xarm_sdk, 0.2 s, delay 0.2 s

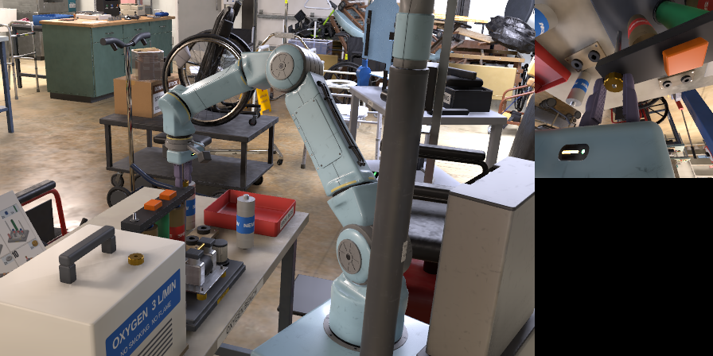R 621 -17 243, -1 0 -100, -17 98 0, 25. Base. Camera -420 925 735, 59 -74 -32, -77 -64 4
arm.set_servo_cartesian([621.2, -16.8, 242.7, 179.9, -0.5, -170.0])
arm.set_gripper_position(293)
base.move(0.0, 0.0, 0.0)

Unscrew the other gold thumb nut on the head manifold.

arm.set_servo_cartesian([613.3, -22.1, 242.8, 179.4, -0.1, -120.1])
arm.set_gripper_position(250)
